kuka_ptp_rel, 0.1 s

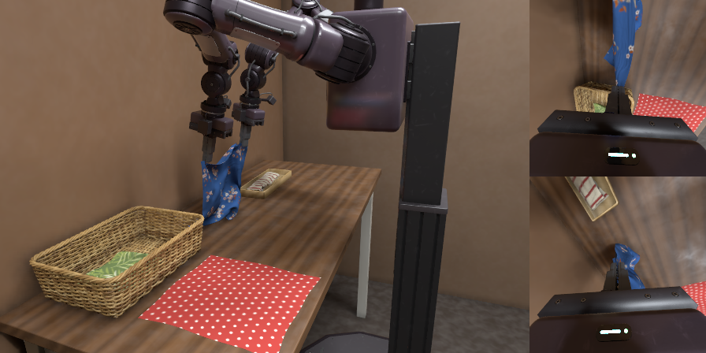R joints 125 20 -127 116 -56 8 -64, 450 -76 237, 21 -1 -98, -89 41 -19, 2. L joints 114 39 -116 118 -69 0 78, 457 142 238, 21 0 -98, -98 0 -21, 0. Torso joints 782. Base. Camera -113 1038 489, 39 -88 -29, -92 -40 -3

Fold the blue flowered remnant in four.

R: PTP_REL {A1 1.61, A2 0.22, A3 -0.65, A4 0.28, A5 0.54, A6 -0.10, A7 -3.59}
R: GRIP(2.9)
L: PTP_REL {A1 0.81, A2 0.20, A3 0.46, A4 0.34, A5 -0.26, A6 -0.50, A7 0.24}
L: GRIP(0.0)
